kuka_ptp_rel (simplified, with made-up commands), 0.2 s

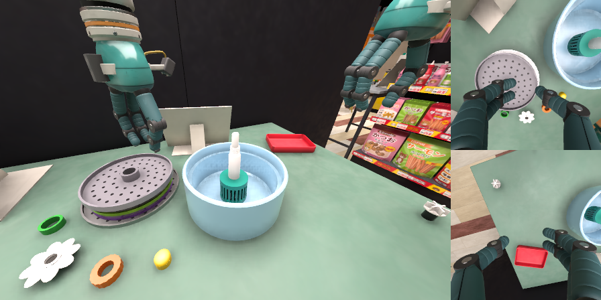R joints 72 87 -49 114 96 -92 -44, 420 -330 195, 0 0 -100, 0 100 0, 55, tips 0 -36 146, 12 35 147, -12 35 147. L joints 97 47 -78 100 -90 83 -65, 466 78 128, 1 0 -100, -75 -66 -1, 31, tips 0 24 145, 12 -24 146, -12 -25 146. Torso joints 460. Base. Head -11 30. Camera 196 -17 250, 85 -16 -50, -19 -98 0

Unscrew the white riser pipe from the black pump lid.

R: GRIP(55.0)
L: PTP_REL {A1 2.61, A2 -4.20, A3 1.33, A4 -0.87, A5 1.65, A6 2.13, A7 -18.76}
L: GRIP(34.0)
